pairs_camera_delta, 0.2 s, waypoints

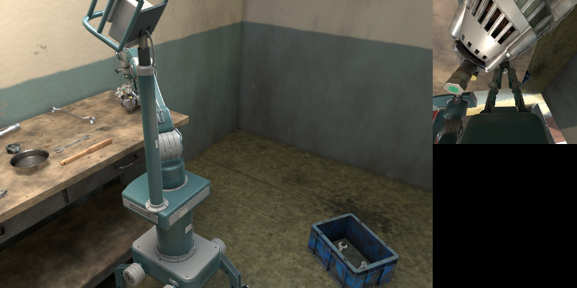R -442 -302 1978, 18 84 52, 50 -53 69, 10. Base. Camera 1748, 1 -87 -49

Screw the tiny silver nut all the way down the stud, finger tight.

position x=+0 y=+0 z=-1 rotation rx=+0.5 ry=+2.3 rz=+1.5 grip=+10 | base forward=+0 left=+0 turn_left=+0.0
